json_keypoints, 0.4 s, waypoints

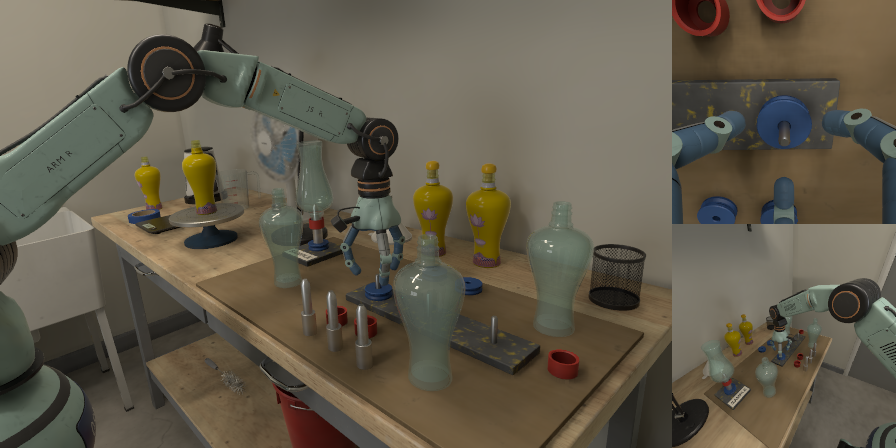R 600 -98 77, 0 0 -100, 38 92 0, 68, tips 0 -42 146, 37 21 146, -37 21 147. Base. Camera 123 -752 419, 49 82 -29, 84 -53 -7
{"arm": {"points": [600.2, -97.6, 197.0, 582.9, -138.3, 77.0, 616.6, -56.8, 76.9], "thumb": [0.0, -42.0, 146.1], "index": [36.5, 20.5, 146.1], "middle": [-36.7, 21.2, 146.6]}, "base": [0.0, 0.0, 0.000]}

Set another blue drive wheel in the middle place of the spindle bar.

{"arm": {"points": [600.3, -97.7, 206.8, 582.5, -138.5, 86.9, 616.4, -56.6, 86.7], "thumb": [0.0, -42.2, 146.1], "index": [36.9, 20.6, 146.1], "middle": [-36.6, 20.7, 147.1]}, "base": [0.4, -0.3, 0.000]}
